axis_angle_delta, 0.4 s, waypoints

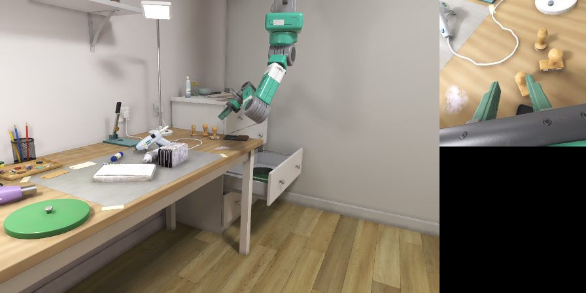R 35 323 883, -31 64 -70, 90 44 0, 42. Base. Camera -1668 -76 1143, 94 22 -24, 24 -97 2

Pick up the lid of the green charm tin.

position: -0.1 0.0 0.0
base: -10.7 2.9 6.8
